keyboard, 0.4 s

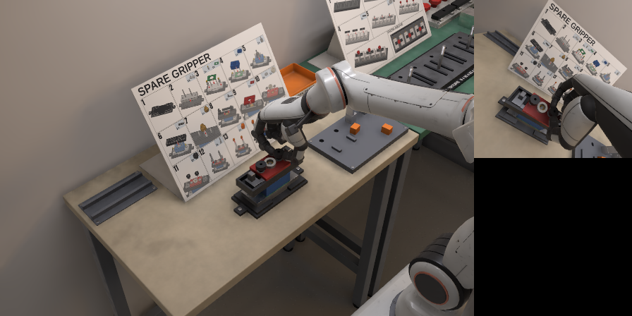R 67 849 943, -1 100 0, -66 -1 75, 7, tips 18 45 155, 31 84 157, 9 64 98, -14 60 88, -31 58 79. Base. Camera 942, -3 67 74, 100 4 0

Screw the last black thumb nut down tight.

> z3 thumb 1 -10 3 index -3 10 3
